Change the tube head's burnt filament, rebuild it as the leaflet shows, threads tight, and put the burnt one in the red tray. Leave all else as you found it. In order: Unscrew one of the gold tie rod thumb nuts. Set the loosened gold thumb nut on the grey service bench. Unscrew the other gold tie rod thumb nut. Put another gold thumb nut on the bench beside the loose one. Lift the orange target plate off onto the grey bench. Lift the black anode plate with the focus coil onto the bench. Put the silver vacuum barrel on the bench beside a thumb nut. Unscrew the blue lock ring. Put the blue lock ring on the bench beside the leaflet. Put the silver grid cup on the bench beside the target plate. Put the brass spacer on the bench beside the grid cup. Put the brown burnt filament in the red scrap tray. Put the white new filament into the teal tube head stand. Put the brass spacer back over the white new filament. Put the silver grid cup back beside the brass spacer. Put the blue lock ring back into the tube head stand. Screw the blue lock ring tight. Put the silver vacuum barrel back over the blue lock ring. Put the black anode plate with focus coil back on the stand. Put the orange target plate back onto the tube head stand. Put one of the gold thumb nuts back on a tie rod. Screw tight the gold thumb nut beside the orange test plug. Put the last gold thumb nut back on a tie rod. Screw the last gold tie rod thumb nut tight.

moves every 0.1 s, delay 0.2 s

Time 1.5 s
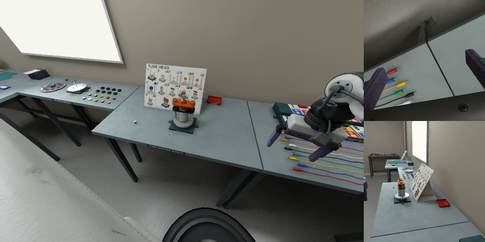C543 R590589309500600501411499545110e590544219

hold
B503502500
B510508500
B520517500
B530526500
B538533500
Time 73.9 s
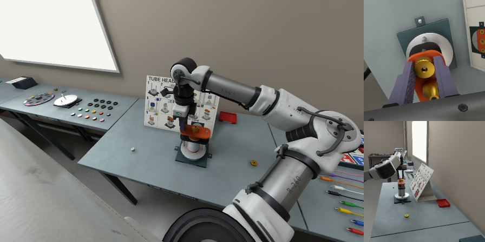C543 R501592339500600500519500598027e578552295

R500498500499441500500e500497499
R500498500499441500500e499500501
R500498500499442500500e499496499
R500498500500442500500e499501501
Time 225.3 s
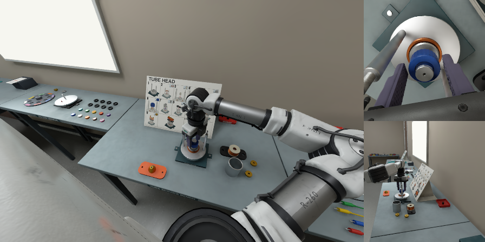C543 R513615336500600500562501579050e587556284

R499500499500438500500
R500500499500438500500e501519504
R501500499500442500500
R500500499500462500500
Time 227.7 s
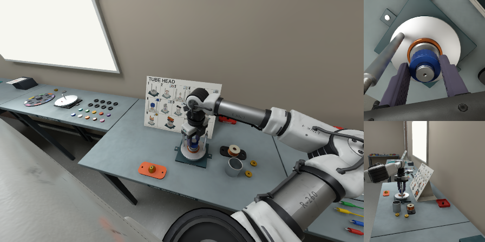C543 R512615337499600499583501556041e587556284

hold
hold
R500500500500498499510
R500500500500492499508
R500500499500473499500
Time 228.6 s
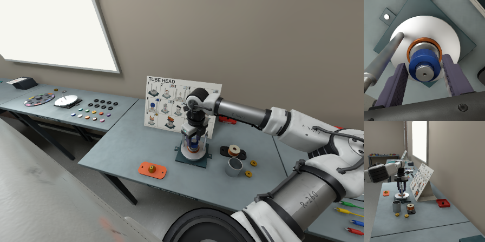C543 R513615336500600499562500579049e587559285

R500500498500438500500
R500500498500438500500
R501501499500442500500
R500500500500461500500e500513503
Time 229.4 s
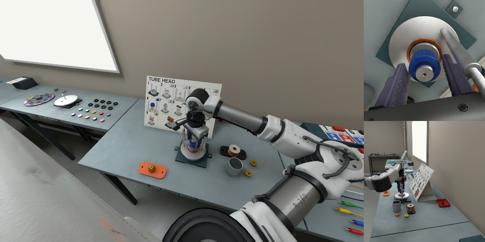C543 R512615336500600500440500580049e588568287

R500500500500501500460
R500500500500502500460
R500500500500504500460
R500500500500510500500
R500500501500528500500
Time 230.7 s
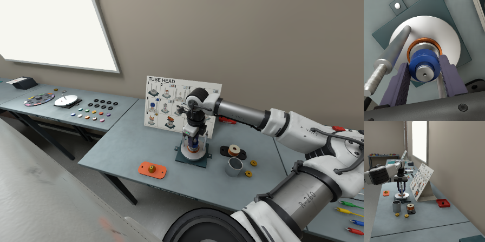C543 R513615336500600500569500572040e587556284

hold
hold
hold
hold
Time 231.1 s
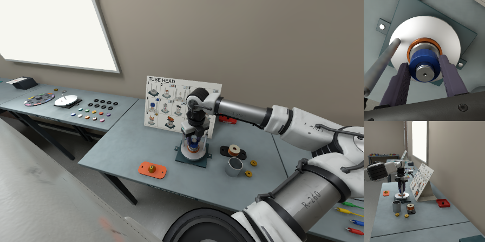C543 R513615337500600500589501545040e586553283

hold
R500500500500498500510
R500500500500493500509
R499500500500473500500
R499500499500453500500
R499500499500441500500e503522506
R499500498500438500500
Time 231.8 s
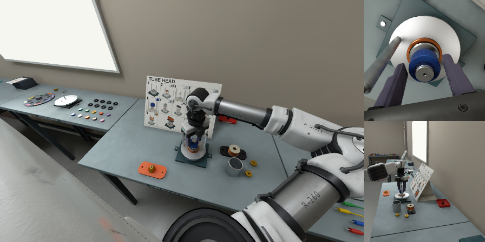C543 R513615337500600500576500565049e587556284

R499500499500438500500
R500500498500438500500
R500500499500438500500
R501500499500441499500
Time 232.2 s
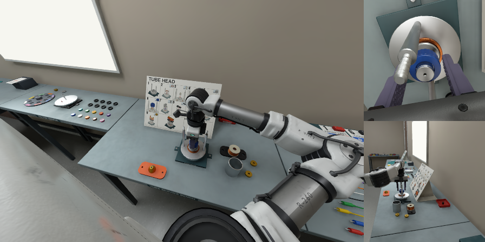C543 R512615336500600500502500600049e588565286

R500500499500461499500
hold
hold
R500500500499500500500
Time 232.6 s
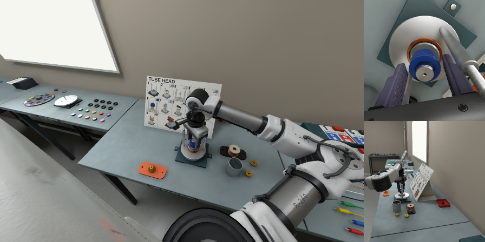C543 R512615335500600501440500580049e588568287

hold
hold
R500500500500501500460
R500500500500503500460
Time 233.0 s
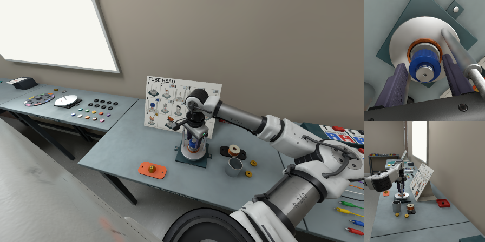C543 R512615335500600500440500580049e588568287

R500500500500505500460
R500500501500507500500
R500500501500512500460
R500500501501518500490
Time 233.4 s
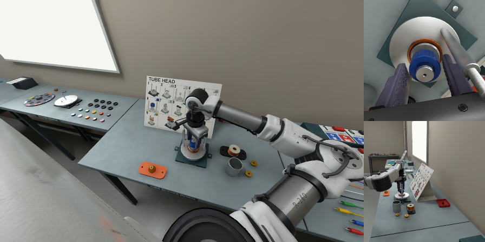C543 R512615335500600500444500583042e588568287

R500500501501522500490
R500500501500522500490
R500500501500522500500
R501500501500522500500
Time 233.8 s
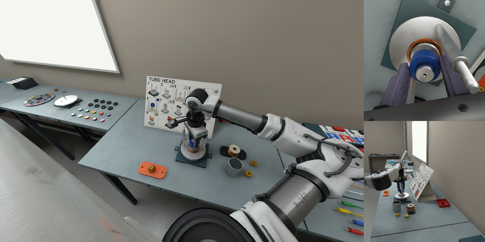C543 R512615336500600500466500594041e588565287

R501500501501522500500
R501500501501522500500
R501500501501522500500
R501500501501522500500
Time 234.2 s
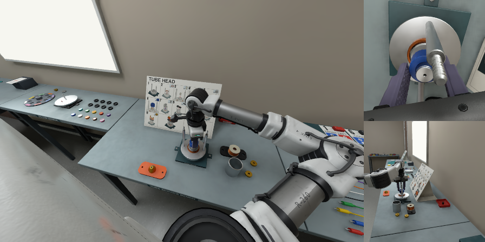C543 R512615336500600499495501600041e588563286

R501500501501522500500e500496498
R501500501501522500500
R500500500500499500500
hold
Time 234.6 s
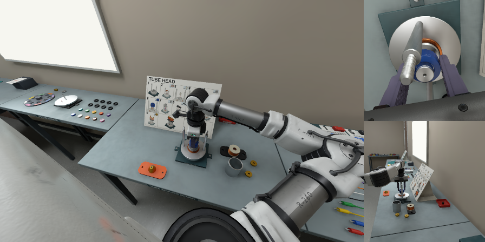C543 R512615336500600500521500598041e588562285

hold
hold
hold
R499500500500501500500
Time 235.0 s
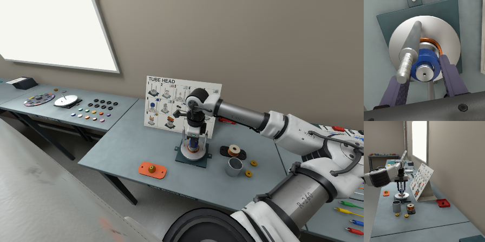C543 R512615336500600500520500598041e588562285

R499500501500503500500
R499500501500504500500
R499500501500505500500
hold
hold
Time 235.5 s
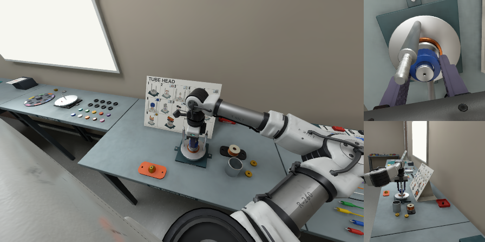C543 R512615336500600500523500597041e587561286

hold
R499500501500503501500
R499500501500504501500
R499500501500505501500
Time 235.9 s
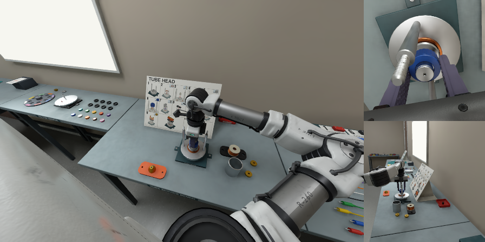C543 R512615336500600500525500597041e587561286

R499500501500505500500
hold
hold
R500500500500500500500
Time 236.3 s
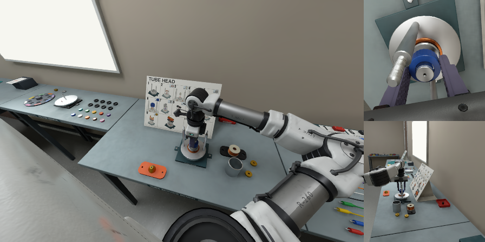C543 R512615336500600499529500596041e587561286

hold
hold
hold
R500500500500500500531
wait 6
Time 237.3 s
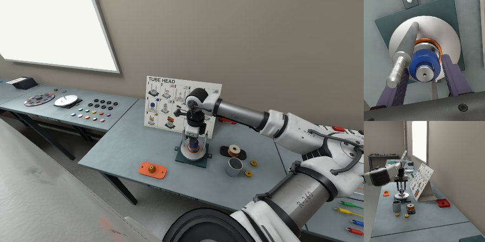C543 R512615336500600499529500596061e587561286

hold
hold
R501494500500501500500
R503486499
R513485493
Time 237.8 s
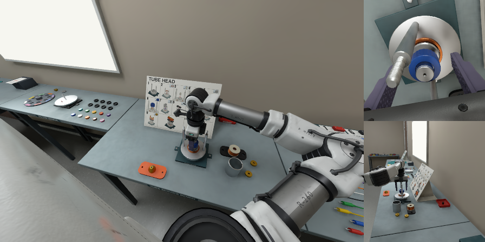C543 R512614336500600499530501596072e587560285

R525490485500499500500
R539496477500498501500
R547500474500497501500
R550504472500497500500
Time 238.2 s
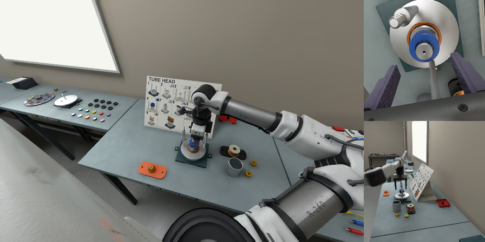C543 R519610333500600500529500596072e590559280

R550506471500497499500
R549507471500497499500
R548507472499497500500
R540508477499498500500e501508453
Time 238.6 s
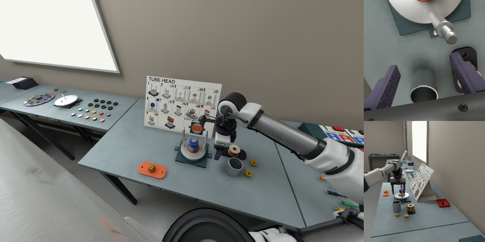C543 R539612322500600500525500597072e598564257

R530507483499498500500e498496463
R518506490e497491477
R511504494
hold
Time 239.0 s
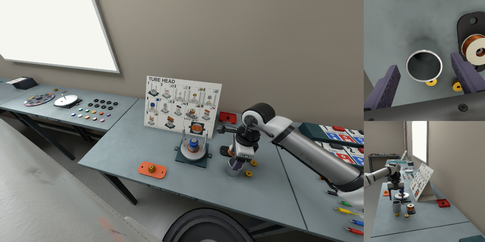C543 R555615314500600500522501598072e599567235

R501501499
hold
R500500500
hold
R500503500
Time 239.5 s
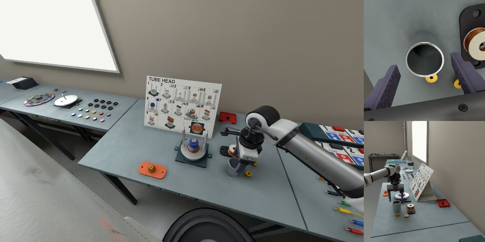C543 R556615313500600499522501598072e599567234

R500510500
R500515500
R500515501
R500512500
R500509500
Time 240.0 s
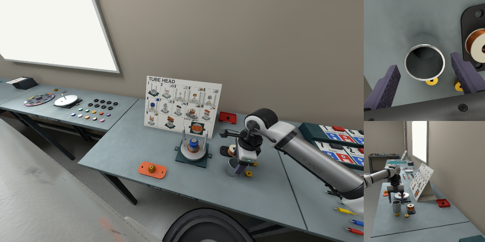C543 R556619313500600499522501598072e599569234

R500505500
hold
R500501500
hold
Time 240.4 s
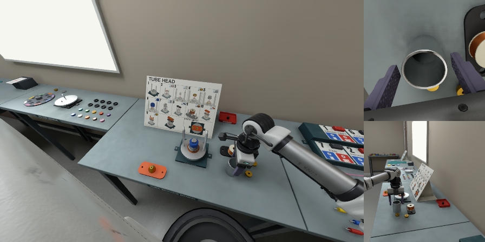C543 R556622313500600499522501598072e599570234

hold
R500500500500500500460
R500500500500500500460
R500500500500500500460
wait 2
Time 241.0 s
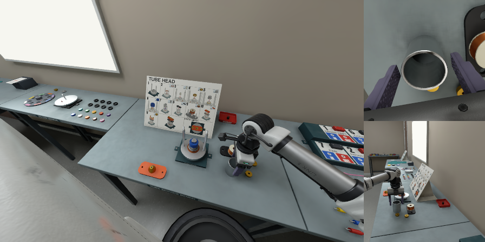C543 R556623313500600499522501598072e599570233

R500500500500500500460
R500499500500500500490
R499491500500500500490
R497480501500500500490
R490466502
